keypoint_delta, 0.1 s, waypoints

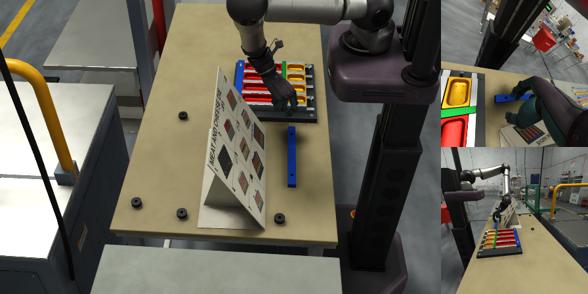R 168 1109 1313, -1 100 0, 77 1 -64, 34, tips 15 22 124, 24 71 125, 6 71 126, -10 40 66, -21 39 60. Base. Camera 2058, -2 70 72, 100 3 0

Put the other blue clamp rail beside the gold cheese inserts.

R508500455491501493512501509t500500500i501500500m500500500r500500500l501500500 B500499500
